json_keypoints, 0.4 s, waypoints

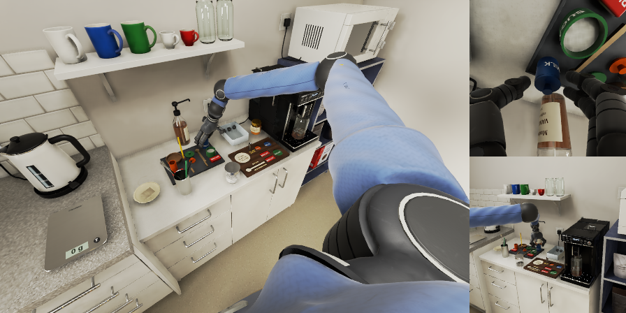R 921 -386 65, 37 18 -91, -42 91 0, 58, tips 0 -41 176, 15 39 178, -15 39 178. Base. Head -34 44. Camera 125 -55 740, 59 -41 -69, -57 -82 0
{"arm": {"points": [876.3, -407.3, 174.3, 937.5, -421.1, 64.9, 904.5, -350.7, 65.2], "thumb": [0.0, -41.1, 176.4], "index": [15.2, 39.1, 178.3], "middle": [-15.2, 39.4, 178.1]}, "base": [0.0, 0.0, 0.000], "head": [-0.601, 0.760]}

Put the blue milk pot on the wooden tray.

{"arm": {"points": [875.8, -406.6, 159.9, 937.3, -420.4, 50.6, 904.2, -349.9, 50.8], "thumb": [0.0, -41.0, 176.8], "index": [15.2, 38.9, 177.9], "middle": [-15.2, 39.0, 178.3]}, "head": [-0.600, 0.759]}
